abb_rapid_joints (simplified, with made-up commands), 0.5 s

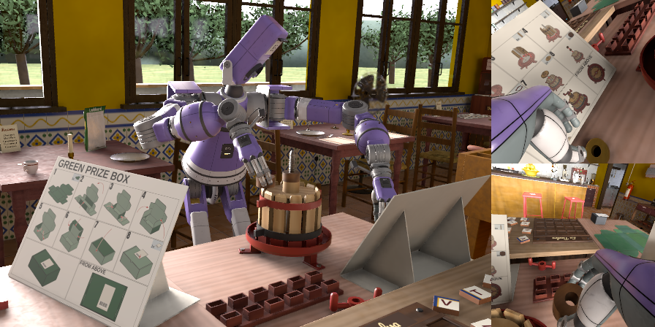R joints 108 36 -65 93 53 -74 77, 654 -92 267, 11 39 -91, 96 -28 -1, 44, tips 15 15 124, 24 75 125, 6 74 125, -10 43 56. L joints 120 52 -111 74 90 -34 11, 648 312 103, 0 0 -100, -97 25 0, 30, tips 15 -24 125, 23 -69 125, 6 -69 125, -10 -40 66. Torso joints 380. Base. Camera 1905 -625 616, -91 34 -22, 35 94 3
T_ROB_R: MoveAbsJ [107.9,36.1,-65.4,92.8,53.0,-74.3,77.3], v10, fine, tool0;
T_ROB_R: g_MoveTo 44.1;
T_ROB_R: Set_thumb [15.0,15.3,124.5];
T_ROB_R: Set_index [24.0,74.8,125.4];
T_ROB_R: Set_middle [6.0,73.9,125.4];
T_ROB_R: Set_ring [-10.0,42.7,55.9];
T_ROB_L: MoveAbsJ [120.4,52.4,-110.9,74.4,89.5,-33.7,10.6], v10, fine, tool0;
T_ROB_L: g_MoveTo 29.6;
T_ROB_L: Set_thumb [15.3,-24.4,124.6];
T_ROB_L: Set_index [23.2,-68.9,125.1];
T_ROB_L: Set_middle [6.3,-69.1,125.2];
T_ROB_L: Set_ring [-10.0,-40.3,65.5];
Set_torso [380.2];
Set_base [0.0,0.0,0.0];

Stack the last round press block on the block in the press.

T_ROB_R: MoveAbsJ [118.5,29.2,-63.5,98.1,58.0,-89.7,86.6], v300, fine, tool0;
T_ROB_R: g_MoveTo 29.2;
T_ROB_R: Set_thumb [16.0,34.3,121.5];
T_ROB_R: Set_index [22.9,64.8,123.4];
T_ROB_R: Set_middle [6.0,64.9,123.4];
T_ROB_R: Set_ring [-10.0,42.4,56.2];
T_ROB_L: MoveAbsJ [120.6,52.5,-110.9,74.5,89.6,-33.9,10.5], v10, fine, tool0;
T_ROB_L: g_MoveTo 29.9;
T_ROB_L: Set_thumb [15.5,-24.4,124.6];
T_ROB_L: Set_index [22.5,-68.3,125.1];
T_ROB_L: Set_middle [5.6,-68.7,124.6];
T_ROB_L: Set_ring [-10.0,-40.4,64.8];
Set_torso [379.0];
Set_base [0.1,-0.1,0.0];
